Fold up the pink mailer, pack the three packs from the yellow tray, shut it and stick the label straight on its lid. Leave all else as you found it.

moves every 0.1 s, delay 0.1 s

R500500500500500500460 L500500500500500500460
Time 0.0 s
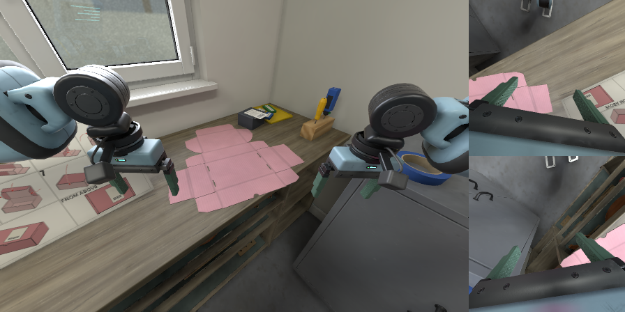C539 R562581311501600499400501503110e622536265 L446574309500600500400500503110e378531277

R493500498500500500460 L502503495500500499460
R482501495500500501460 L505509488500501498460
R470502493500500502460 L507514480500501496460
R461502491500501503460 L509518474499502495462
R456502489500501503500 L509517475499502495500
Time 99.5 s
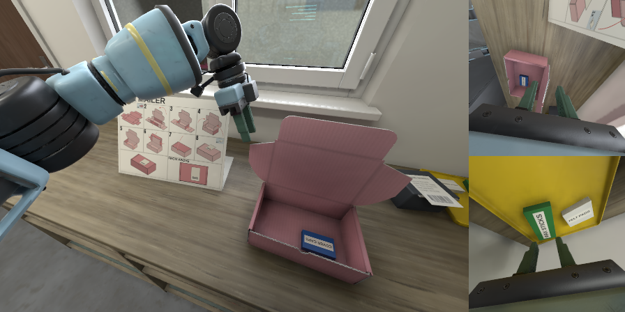C539 R702596332534581548418500558035e635549246 L505554338532594488535500594036e432525297

R500500500500500500497
hold
R500500500500500500497
hold
R500500500500500500497
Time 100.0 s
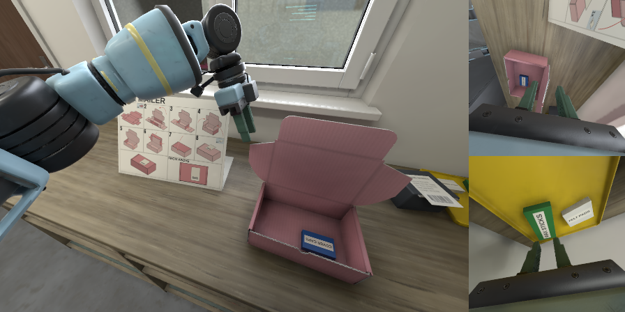C539 R702596332534581548418500558026e635549246 L505554338532594488535500594036e432525297

hold
R500500500500500500497
hold
R500500500500500500497
hold
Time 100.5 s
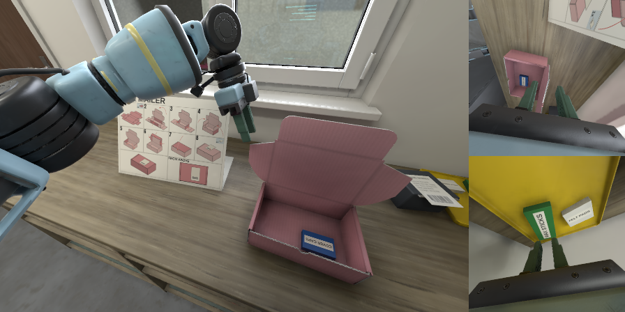C539 R702596332534581548418500558020e635549246 L505554338532594488535500594036e432525297

R500500500500500500497
hold
R500500500500500500497
hold
R500500500500500500497
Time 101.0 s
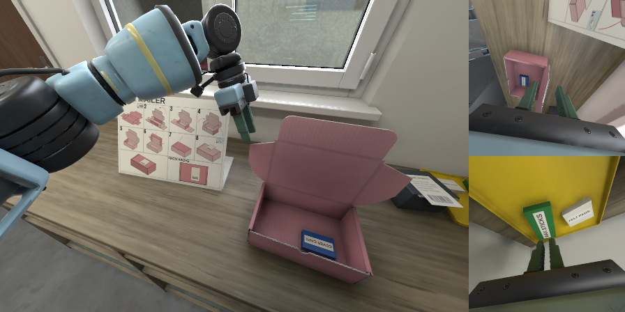C539 R702596332534581548418500558011e635549246 L505554338532594488535500594036e432525297

hold
R500500500500500500497
hold
R500500500500500500540
R500500500500500500540
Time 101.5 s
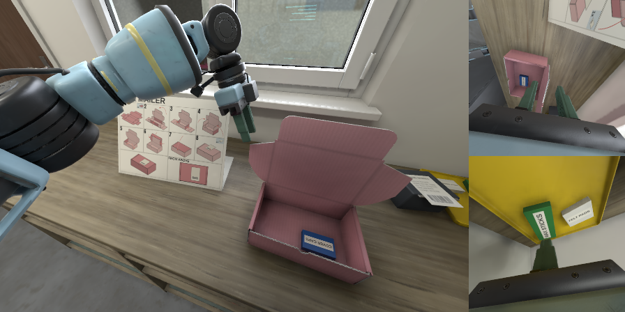C539 R702596332534581548418500558000e635549246 L505554338532594488535500594036e432525297

R500500500500500500540
R500500500500500500540
R500500500500500500527
hold
hold
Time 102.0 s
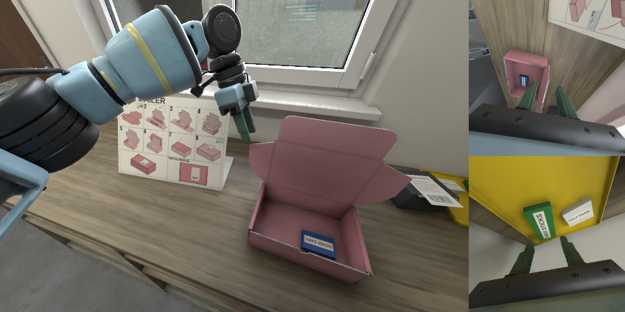C539 R702596332534581548418500558058e635549246 L505554338532594488535500594036e432525297

hold
R503506502502500499500
R507515506504501497500
R507522507504501497500
R505525505503501498500
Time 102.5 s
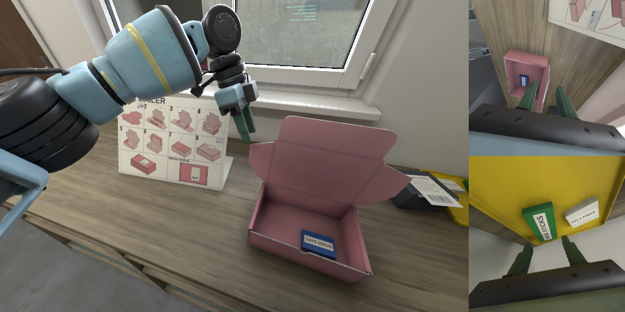C539 R704600333536578551419500558058e634550247 L505554338532594488535500594036e432525297

R503522502
R501517500501500499500
R500510500
hold
hold
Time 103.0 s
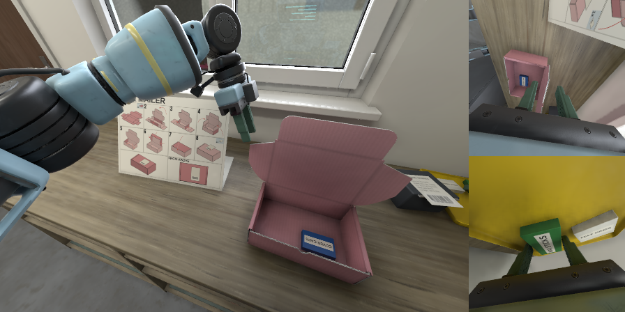C539 R705609334538576552419500559058e632556250 L505554338532594488535500594036e432525297

hold
R500501500499500500497
R500501500500500500496
hold
R499501501500500501497
hold
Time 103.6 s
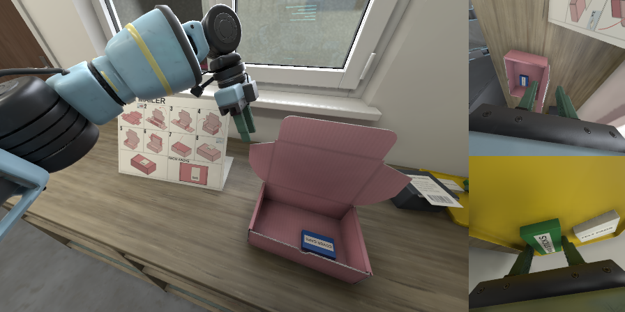C539 R705609334538576552419500559051e632556250 L505554338532594488535500594036e432525297

R499501501500499500497
hold
R500501500
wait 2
R500498500500500501496
R500491500500500501509e501492499
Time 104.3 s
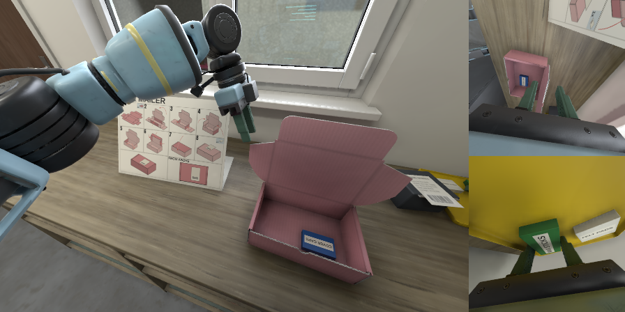C539 R705609334538576552419500558049e632556250 L505554338532594488535500594036e432525297

R500480500
R500470500500500500497
R500473500500500500509
R500485500500500500509
R500495500
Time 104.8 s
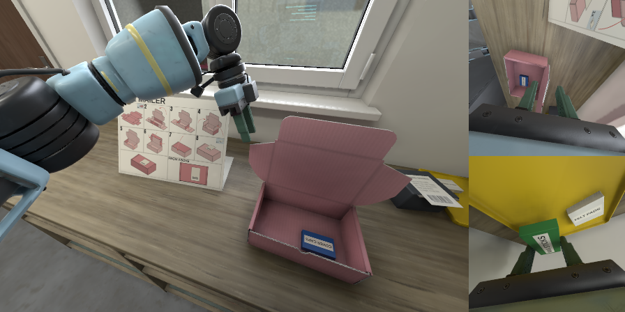C539 R705598334537577552419500558049e634550248 L505554338532594488535500594036e432525297

hold
hold
hold
hold
R493490496498500501500
R483479490496500502500
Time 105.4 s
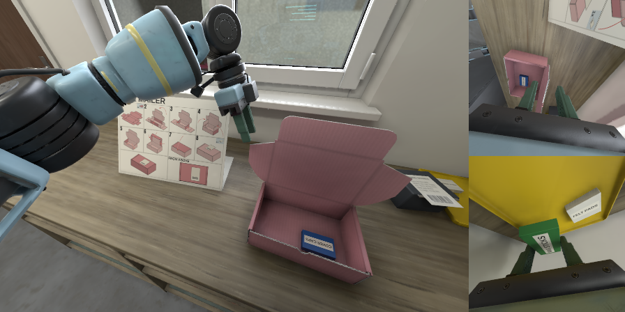C539 R705597334537577552419500558050e634550248 L505554338532594488535500594036e432525297

R473472485495499503500
R466471482494498505500
R459477480494498505500
R455484479495498504500
R453491479495498503500
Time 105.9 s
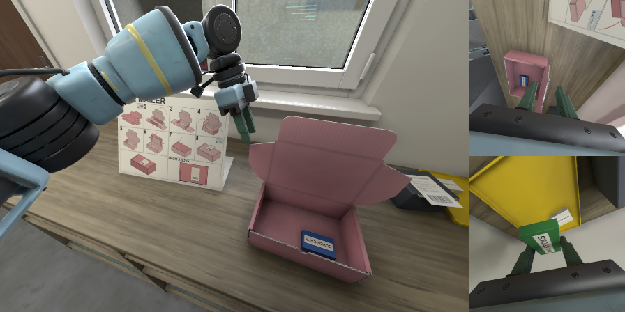C539 R687584325531584545418500557050e640544232 L505554338532594488535500594036e432525297

R452494479495498504500
R451496479496498504500
R451497479496498503500
R450498479496498503500
R450499480496498503500
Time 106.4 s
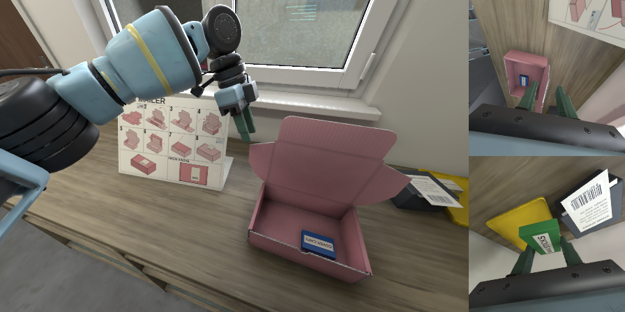C539 R661581313526588539416500554050e642543217 L505554338532594488535500594036e432525297

R451500480495498503500
R451500480495499503500
R451499480496499503500
R450499480496498504500
R449499480495498504500
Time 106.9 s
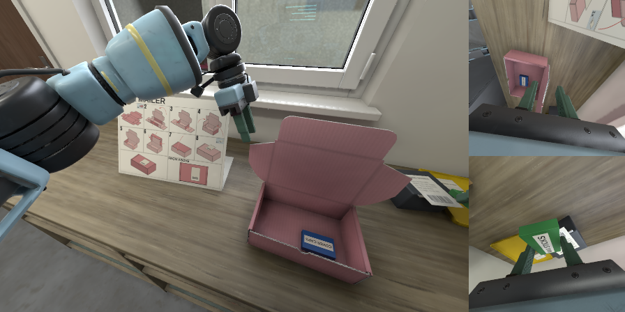C539 R635580302521592533415501552050e642543211 L505554338532594488535500594036e432525297

R449500481495499503500
R449500482495498503500
R448501483494498504500
R448501486494498504500
R448501489495498504500e497497530 Le500500499
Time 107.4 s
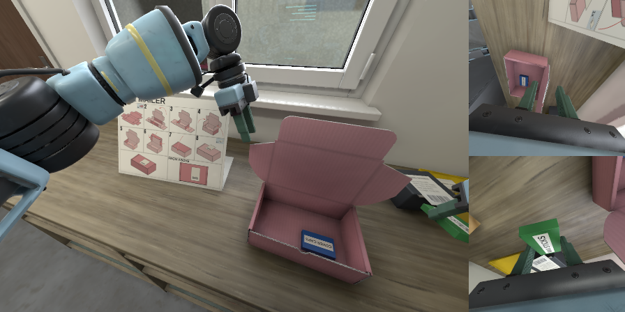C539 R607580292515596525413500550050e642543215 L505554338532594488535500594036e432525297

R447501495496497503500e495494537 Le500500499
R448501502498496501500e491493546
R449501510500496500500e486494552
R450502516502497500500e483494553
R450503517503497499500
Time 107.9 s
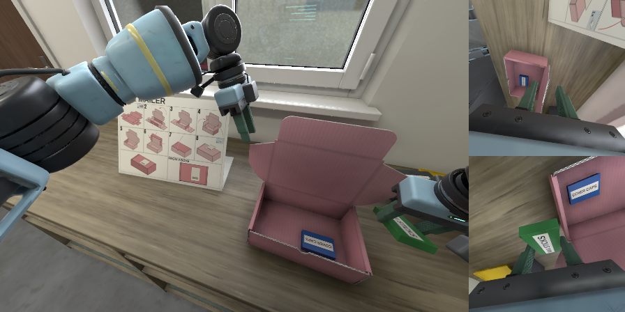C539 R579580293512597523411500545050e638540237 L505554338532594488535500594036e432525297

R451503518505496498500
R451503518507496498500
R451504517508497497500
R451505517509497497500e458497546
R452507518510497496500e456497542
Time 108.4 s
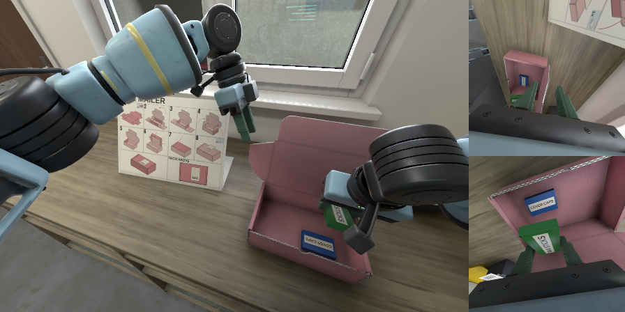C539 R552582303515593534408500539050e621538266 L505554338532594488535500594036e432525297

R456513516511497496500e456502536
R462523514511497496500e460509529
R475535509510498497500
R488543504508499497500
R497538501506500498500
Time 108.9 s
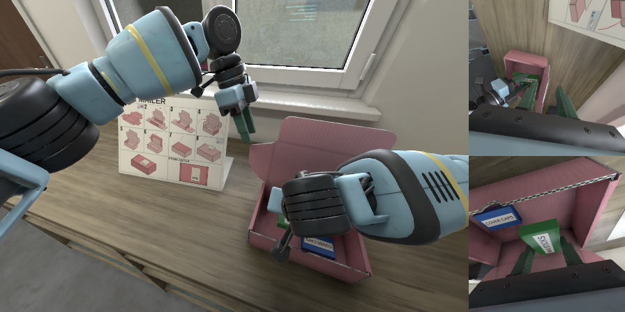C539 R533595310520583552406500535050e600542284 L505555338532594488535500594036e432525297

R500528500504500499500
R501520499e498510500
R501514500e499505500
R500509500500500500500e499504500
R500506500500500500510e499503500
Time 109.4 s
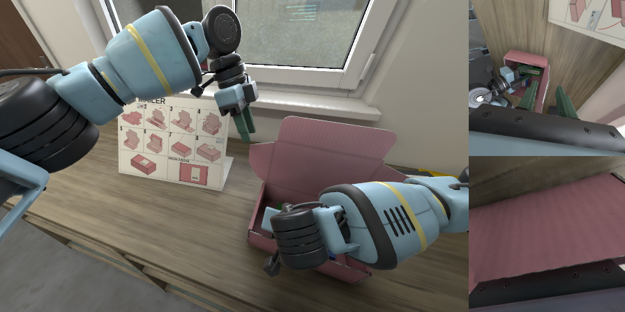C539 R533608310521580556406500535050e597551286 L505554338532594488535500594036e432525297

R500502500500500500508
hold
hold
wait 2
R500487500499500500500
R501473500498500501500
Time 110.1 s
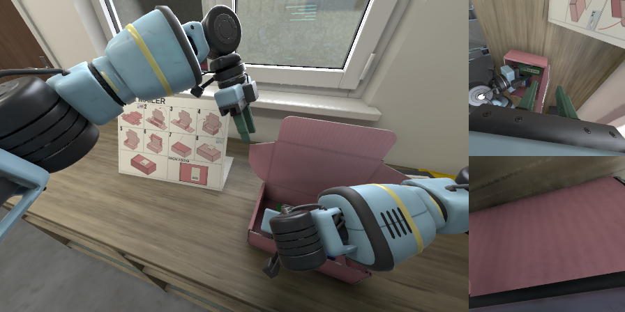C539 R533609310521580556406500535058e596551286 L505555338532594488535500594036e432525297

R502461499496500502500e507476497
R505455498494500502504e512472494
R517459494492500503500e523476485
R531469490490500504500
R542483487488500504500
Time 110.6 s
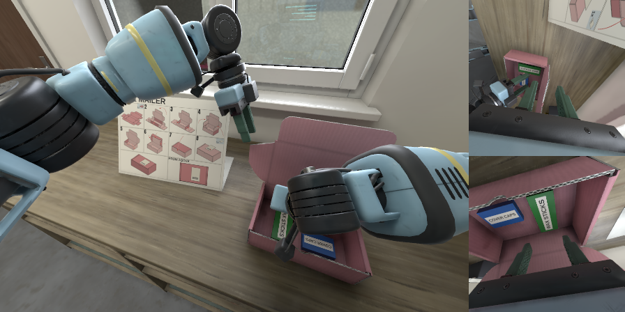C539 R536589309518585549406500535062e603540282 L505554338532594488535500594036e432525297

R548492486488500504500
R550497485489500504500
R549498484490500504500e540500450
R549499484491500503500
R549499484494500502500
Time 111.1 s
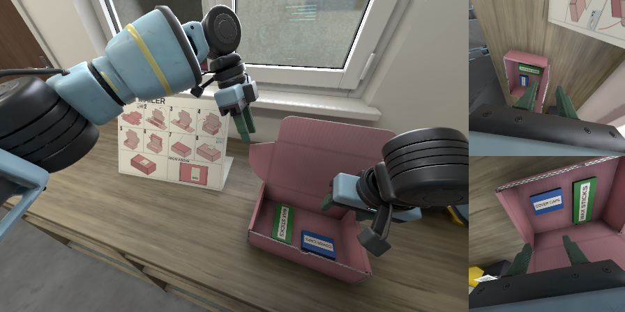C539 R561584301510595529406499535062e627539259 L505554338532594488535500594036e432525297

R550499484496500501500
R551499485497500500500
R551499489
R551499495500500499500
R551499503502500499500
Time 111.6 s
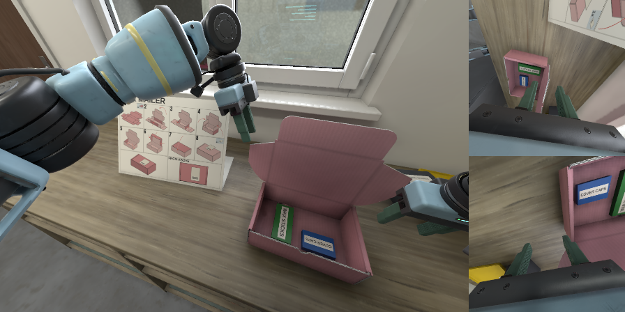C539 R588583293508597522406500535062e640542229 L505554338532594488535500594036e432525297

R551498510504499498500
R551498515505498497500
R550498518505498497500
R549499520506499498500
R548498521506498498500
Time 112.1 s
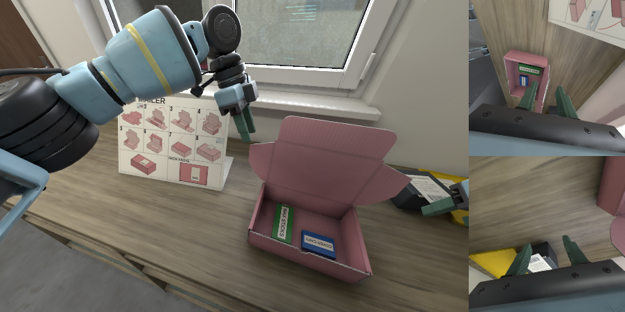C539 R616582298510595529405500533062e642543213 L505554338532594488535500594036e432525297

R547498524505498498500
R545499526505498498500
R544499527505497498500
R545499528506497498500
R544499529506498498500
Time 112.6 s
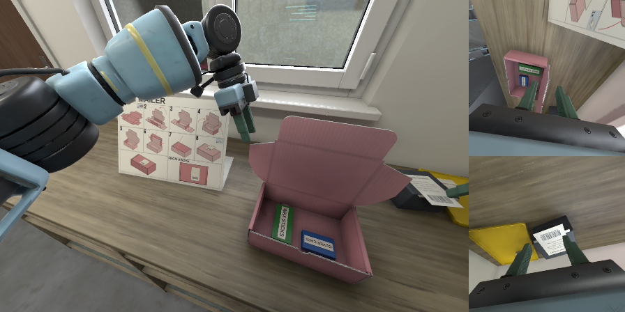C539 R642582311511592538404500528062e642543214 L505554338532594488535500594036e432525297

R544499528505498498500
R543500528505497498500e497498524 Le500500499
R543502529506497499500e497498527
R541508530506498499500e495499530
R538517529506499498500
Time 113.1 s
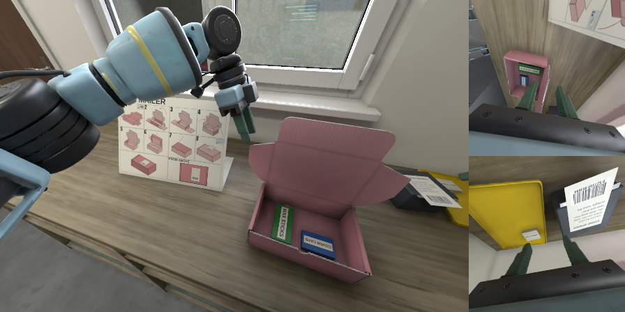C539 R667582326511587548403499523062e641544226 L505555338532594488535500594036e432526297

R533525529506499498500
R528531527506499498500
R520527521505500499500
R513519514503500499500
R506510508
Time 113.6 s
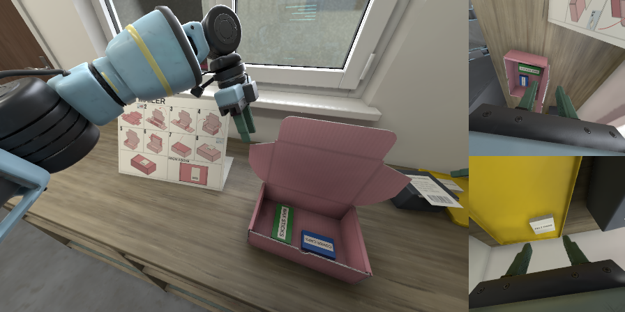C539 R684595339512582556402500521062e636547244 L505555338532594488535500594036e432525297

hold
hold
R500500501
hold
hold
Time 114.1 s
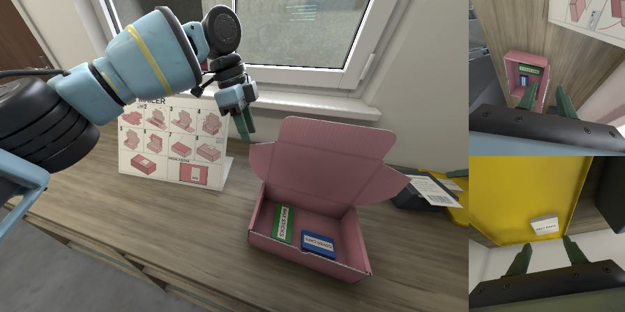C539 R686597341513581557402500521062e634549248 L505555338532594488535500594036e432525297

R499510502
R499519505
R499523505
R500522503
R500518500
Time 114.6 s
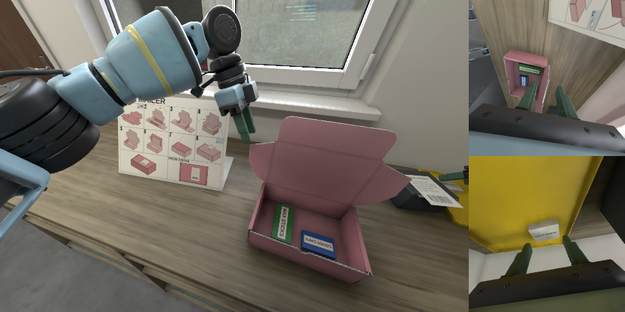C539 R686604343512581557402500521062e632552251 L505555338532594488535500594036e432525297

R500512500
R500505500
hold
hold
R500501500500500500497
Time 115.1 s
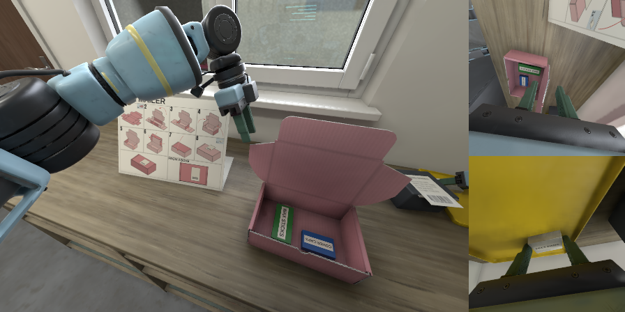C539 R686609343512581557402500521062e631554252 L505555338532594488535500594036e432525297

hold
R500500500500500500497
hold
R500500500500500500497
hold
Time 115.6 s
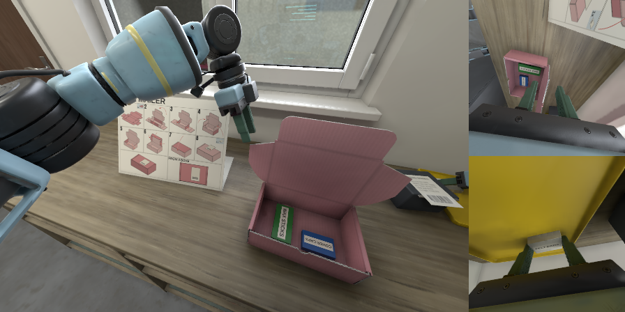C539 R686609343513581557402500521055e631554252 L505555338532594488535500594036e432525297

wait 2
R500499500
R500494500500500500496
R500486500500500500509
R500475500
R500469500500500500497
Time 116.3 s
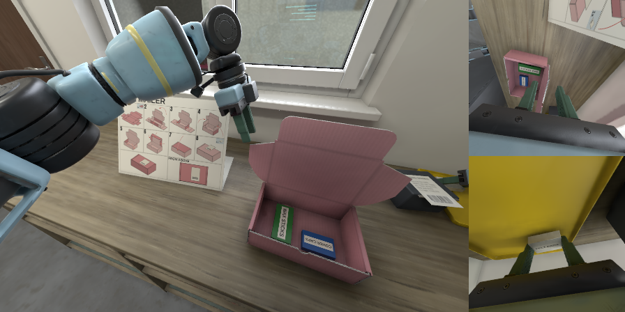C539 R686606343513581557402500521053e632553251 L505555338532594488535500594036e432525297

R500478500500500500496
R500491500500500501509
hold
hold
R500500500500500499509
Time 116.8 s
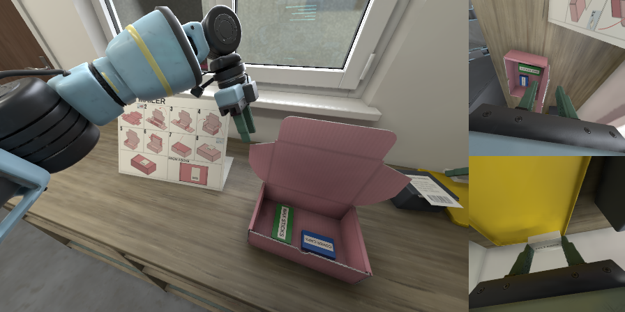C539 R686597343512581557402500521053e632549251 L505555338532594488535500594036e432525297

hold
hold
R500500500500500500509
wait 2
R495489495499500501500
R489477489497500501500e510484479
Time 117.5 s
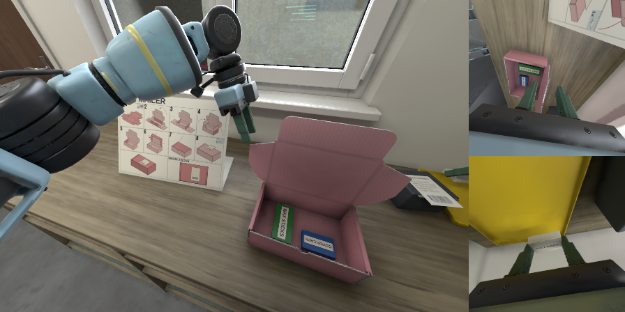C539 R686597343513581557402500521054e633549250 L505555338532594488535500594036e432525297

R481469481495501501500e513482469
R472470475494502502500
R465478472495502502500
R460488471495502502500
R457494471495502502500
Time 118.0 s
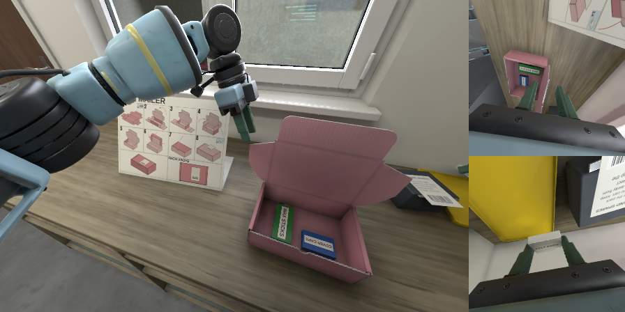C539 R673584333512586550403500524054e639543233 L505554338532594488535500594036e432525297

R456497472495502502500
R456499471495502502500
R456499471495502502500
R456499471495502502500
R456499471495502501500
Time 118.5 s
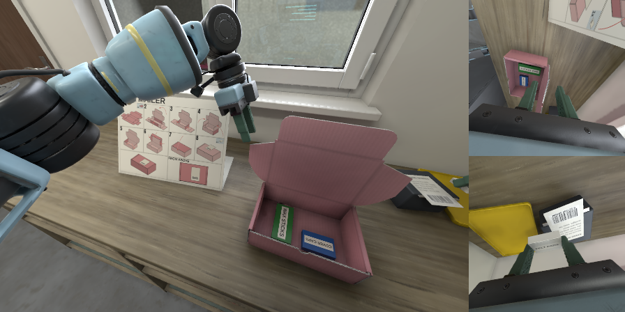C539 R650582317512590542404500528054e642543217 L505554338532594488535500594036e432525297

R455499472495502502500
R455499473495502502500
R454500475495502502500
R452500477495501502500
R450501480495501502500
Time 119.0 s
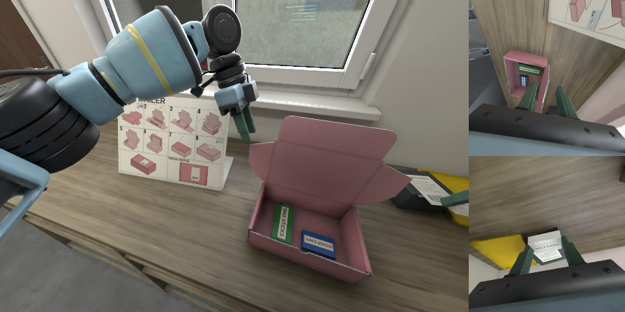C539 R625581302512593534405500532054e642543211 L505554338532594488535500594036e432525297

R449502483495501502500
R449502486495501502500
R449502490496501502500
R448502497e495494539 Le500500499
R448502506500501501500e491492548
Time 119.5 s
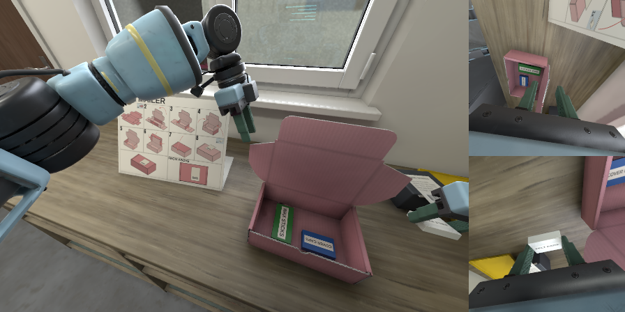C539 R598582293510596527406500535054e642543221 L505554338532594488535500594036e432525297

R450502514501501500500e487491554
R451503518502500500500
R452503521504499499500
R453506521506500498500
R456513521507500498500
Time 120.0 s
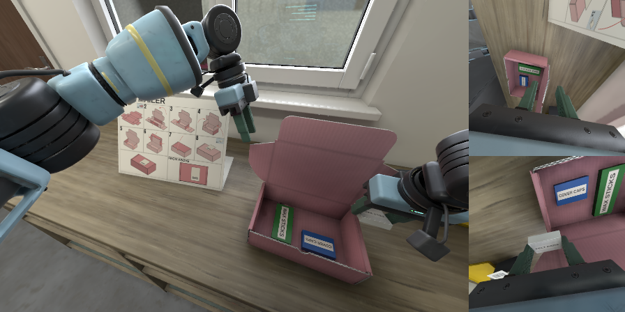C539 R571583300511595529406500535054e633539249 L505554338532594488535500594036e432525297

R461521520507500498500e470504541
R474534514506500499500
R487542508505500499500
R496538503
R499528501502499500500
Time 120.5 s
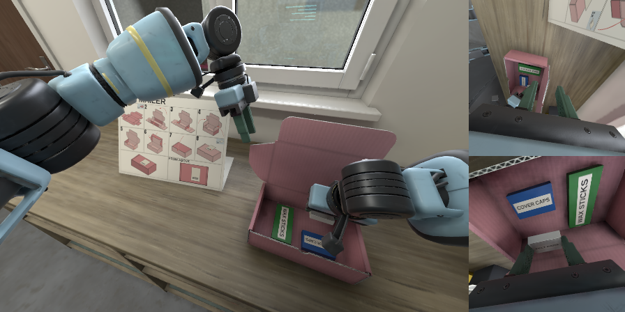C539 R554598309515591540407500536054e620545268 L505555338532594488535500594036e432526297

R500520500501499500500
R501515499
R501509500
R500505500500500500510
R500503500500500500507
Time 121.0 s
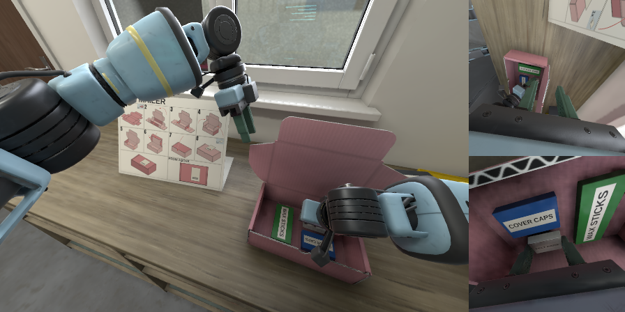C539 R554609309515590541406500535054e620551268 L505555338532594488535500594036e432526297

hold
hold
R500498500
R500490500499500500500e500492501
R500481499498500500500e501485501
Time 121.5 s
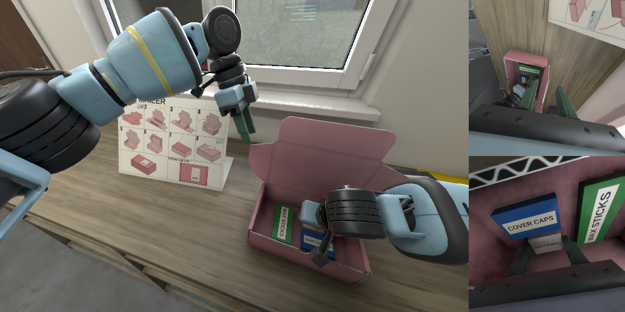C539 R554609309515590541406500535061e620551268 L505555338532594488535500594036e432526297

R499472498498500501500
R499466498498500501500
R500463499497500501500
R500465499497500501500
R499472499498500501500
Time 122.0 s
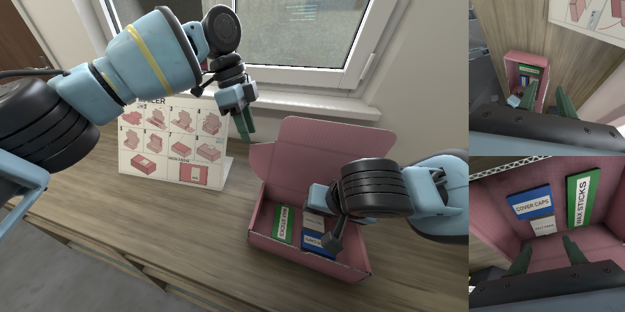C539 R553593308514592538406500535061e620543268 L505554338532594488535500594036e432525297

R500481499498500500500
R500491500
hold
R500500500
hold
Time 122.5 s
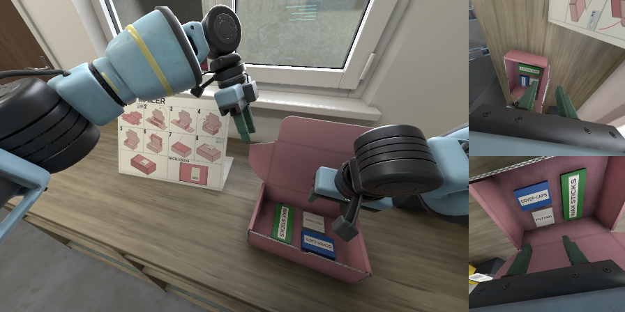C539 R553584308513593535406500535061e620539268 L505554338532594488535500594036e432525297

hold
R498500501 L499500500 B500500499
R497500502 L496500500 B500500497
R496500502500499500500 L494500501500499500500 B500500494
R494500503500498500500 L492500501 B500500492
R492500504500498500500e494497506 L490500501500498500500 B500500490
R490500505500498500500e493497507 L488500501500497500500 B500500489
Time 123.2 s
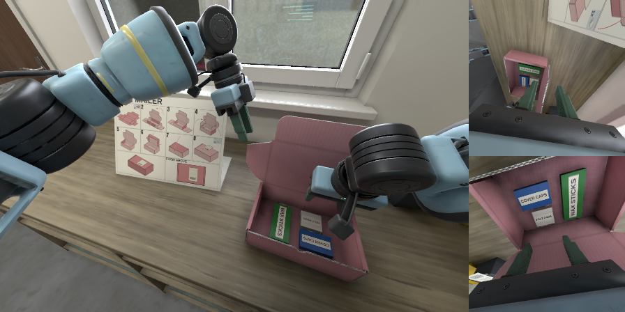C539 R551584309513593535406500534061e618539270 L503554338532594489534500594036e430526297

R488500506500497500500e492499508 L486499501500497500500 B499500487
R487500506500497500500e490499509 L484499501500497500500 B499500484
R486501506500497500500e491499509 L483501500500497500500 B500500482
R485500507500496501500 L481501500500496500500 B500500481
R483500508500496500500 L479501501500496500500 B500501481
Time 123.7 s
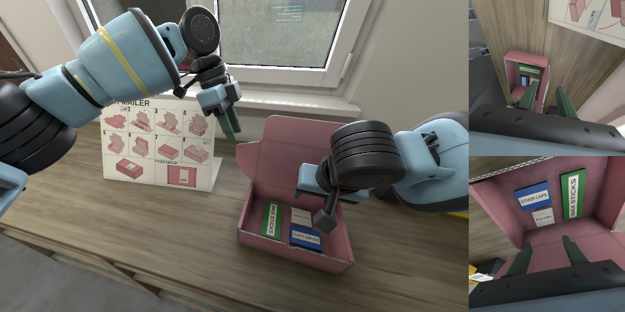C539 R545585312511593536404500529061e613538275 L495555339533594491528500596036e421527297

R482500507500496500500 L479499500500496500500 B499501479
R481500506500495500500 L478499499499496500500 B499500478
R481500507501495500500 L477500499499495500500 B499500477
R481500507501495500500 L477500499500495500500e477499493 B500500477
R480500507500495500500 L476500498500496500500 B500500477
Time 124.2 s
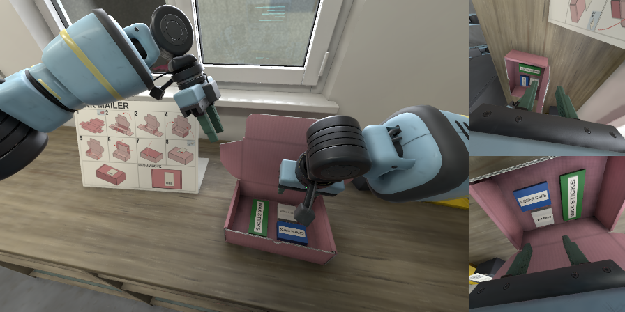C539 R535585316508593537402500520061e606538280 L483555339534594493520500598036e410528295

R479500506500495500500 L476500498500496500500 B500500477
R479500506500496500500 L477500497500495500500 B499500476
R480499505500496500500e483496509 L477500497500495500500 B499500476
R481499504500495500500e486496507 L478500497500496500500e481500491 B500501478
R481500504500495501500e487499506 L479500497500496500500 B500501479
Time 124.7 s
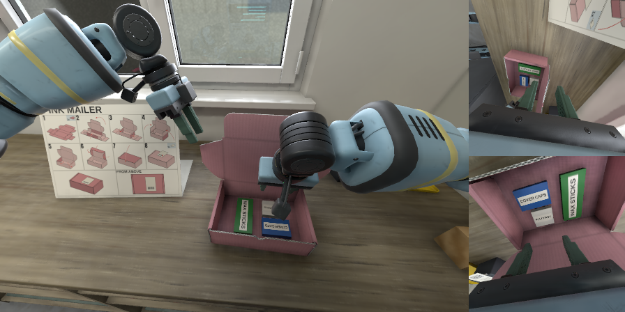C539 R524584319505593537401500512061e597537285 L470554337534594496511500599036e398528290

R481500505500496501500 L480499497500496500500 B500500479
R483501503500496500500 L480501496499496500500 B499500480
R485500503500497500500 L482500496500496500500 B499500482
R485500502500497500500 L484500496500497500500 B500500484
R486500502500497500500 L486500496500497500500 B500500485
